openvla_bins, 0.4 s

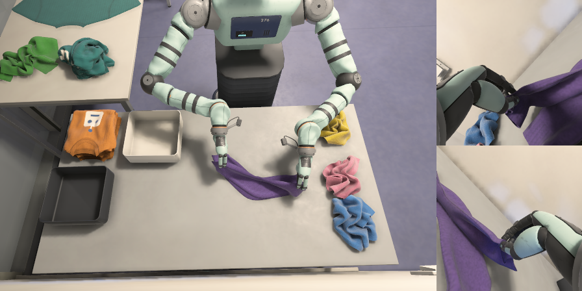R 19 69 1031, 3 76 65, -1 65 -76, 0, tips 14 36 102, 17 49 104, 4 48 104. L 299 145 988, -1 80 60, 7 -60 80, 0, tips 14 -36 102, 18 -49 105, 3 -48 104. Base. Camera 1797, -3 -42 -91

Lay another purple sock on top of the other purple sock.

128 128 132 124 128 128 0 128 128 128 128 128 128 128 128 128 127 128 132 122 128 128 0 128 128 128 128 128 128 128 128 128 128 128 128
